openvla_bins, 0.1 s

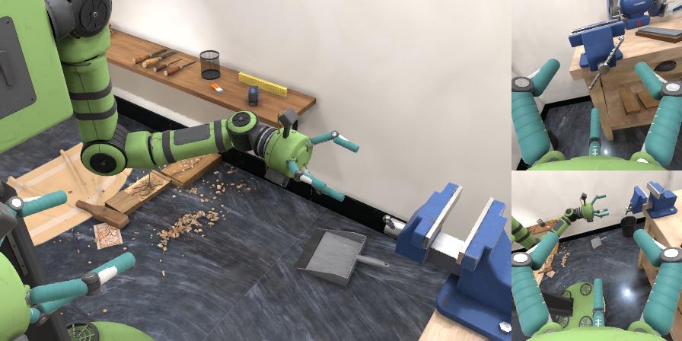R -162 76 499, 57 -27 78, 82 8 -57, 102. L 152 15 889, 76 41 -51, -63 24 -74, 102. Camera 1527, -1 -79 -61

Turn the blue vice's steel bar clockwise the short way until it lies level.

128 128 128 128 128 128 255 135 134 126 125 125 126 255
